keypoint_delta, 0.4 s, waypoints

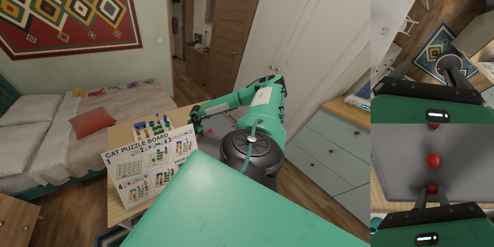R 67 666 585, -1 100 0, 60 1 -80, 28. L -645 248 -194, 0 100 0, 57 0 82, 110. Base. Head -55 43. Camera 695, 0 68 73, 100 0 0

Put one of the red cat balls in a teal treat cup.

R497484500516501477482501522 L500500500500500500500500500 B500500500
